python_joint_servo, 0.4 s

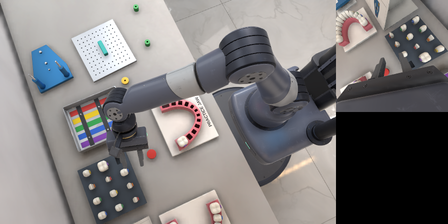R joints 15 38 78 38 68 75, 567 -3 968, 15 55 -82, 96 -28 -1, 40. Torso joints 470. Base. Camera 512 128 1868, -11 -25 -96, -91 41 0
arm.servo_j([0.262, 0.669, 1.368, 0.668, 1.188, 1.307])
arm.gripper.move(0.040)
torso.move(0.470)
base.move(0.000, 0.000, 0.000)

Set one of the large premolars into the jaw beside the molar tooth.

arm.servo_j([0.247, 0.878, 1.076, 0.637, 1.405, 1.158])
